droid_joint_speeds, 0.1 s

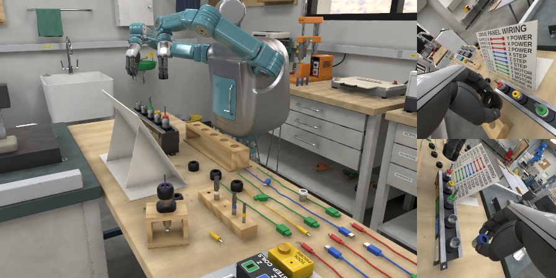R joints 98 70 -67 110 101 -75 -3, 467 -284 276, 0 0 -100, 71 71 0, 17, tips 15 32 123, 23 64 125, 5 64 125. L joints 133 -14 -101 74 110 -115 148, 419 -38 298, 0 0 -100, -34 -94 0, 33, tips 15 -22 124, 24 -70 125, 6 -70 125. Torso joints 300. Base. Camera 973 1315 521, -47 -82 -34, -87 50 0

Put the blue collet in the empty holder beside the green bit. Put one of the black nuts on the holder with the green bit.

[0.00, -0.02, -0.01, -0.02, -0.01, 0.00, 0.00, 0.98, 0.000, 0.000, 0.000, 0.000, 0.000, 0.000, 0.000, 0.000, 0.000, -0.01, 0.00, -0.01, -0.01, -0.01, 0.00, -0.02, 0.81, 0.000, 0.000, 0.000, 0.000, 0.000, 0.000, 0.000, 0.000, 0.000, 0.000, 0.003, -0.114, -0.01]
